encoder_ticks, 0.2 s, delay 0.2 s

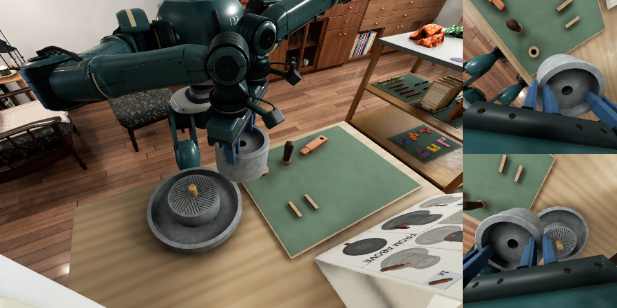R joints 99 32 -86 93 -81 97 -160, 475 -116 202, -1 3 -100, 68 -73 -3, 12. L joints 121 9 -108 96 -61 75 -58, 397 -30 202, 1 -1 -100, 68 -73 2, 12. Torso joints 347. Base. Camera 776 -258 535, -65 30 -70, 43 90 -2
3169,2408,1075,3107,1128,3156,223,12,3419,2147,822,3141,1354,2903,1385,12,347,0,0,2048

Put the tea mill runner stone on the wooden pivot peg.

3175,2410,1084,3100,1141,3165,215,0,3427,2153,824,3150,1352,2902,1393,0,348,2,-64,2049
